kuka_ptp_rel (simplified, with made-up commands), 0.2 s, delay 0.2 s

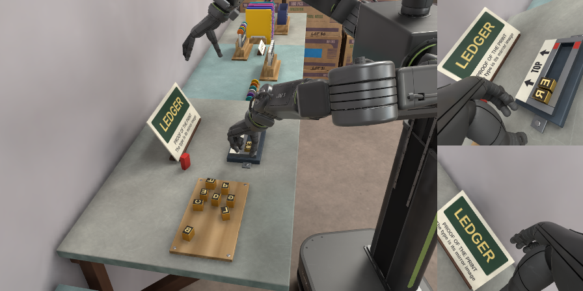R joints 122 52 -110 108 79 -69 58, 554 -209 245, 0 0 -100, 100 0 0, 81, tips 13 -10 103, 18 89 104, 3 90 105, -11 90 102, -24 88 86. L joints 109 35 -125 119 61 -36 56, 467 46 66, -3 2 -100, -71 70 3, 30, tips 12 -18 105, 20 -61 106, 5 -61 105, -8 -34 52, -18 -33 47. Torso joints 709. Base. Camera 572 843 639, -4 -82 -57, -100 8 -5

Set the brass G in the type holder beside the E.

R: PTP_REL {A1 0.01, A2 -0.09, A3 0.01, A4 -0.03, A5 0.02, A6 -0.03, A7 0.03}
L: PTP_REL {A1 -9.41, A2 5.50, A3 11.29, A4 -8.35, A5 19.05, A6 -12.69, A7 -36.41}
L: GRIP(30.6)
L: SET_ring({ring_x 0.0, ring_y 0.0, ring_z 1.5})
